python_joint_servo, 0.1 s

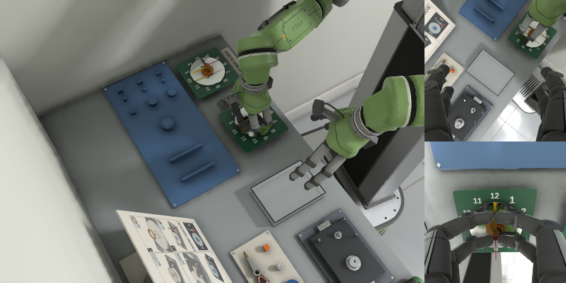R joints -28 -30 61 69 136 125 -115, 384 -37 53, 0 0 -100, 16 -99 0, 0, tips 19 -10 130, 18 6 130, -18 11 130, -18 -11 130. L joints 11 -36 41 130 130 162 155, 346 164 212, 31 -29 -91, -71 -70 -2, 126, tips 18 74 147, 18 -74 147, -18 -74 147, -18 74 147. Torso joints 787. Base. Camera 718 499 1054, -20 -45 -87, -92 39 1
right.servo_j([-0.483, -0.520, 1.071, 1.207, 2.377, 2.186, -2.013])
right.gripper.move(0.000)
right.move_thumb(0.019, -0.010, 0.130)
right.move_index(0.018, 0.006, 0.130)
right.move_middle(-0.018, 0.011, 0.130)
right.move_ring(-0.018, -0.011, 0.130)
left.servo_j([0.198, -0.633, 0.708, 2.272, 2.275, 2.823, 2.697])
left.gripper.move(0.126)
left.move_thumb(0.018, 0.074, 0.147)
left.move_index(0.018, -0.074, 0.147)
left.move_middle(-0.018, -0.074, 0.147)
left.move_ring(-0.018, 0.074, 0.147)
torso.move(0.787)
base.move(0.000, 0.000, 0.000)

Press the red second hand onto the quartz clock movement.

right.servo_j([-0.483, -0.528, 1.088, 1.211, 2.365, 2.203, -2.024])
right.gripper.move(0.042)
right.move_thumb(0.019, -0.030, 0.131)
right.move_index(0.018, 0.030, 0.131)
right.move_middle(-0.018, 0.030, 0.130)
right.move_ring(-0.018, -0.030, 0.130)
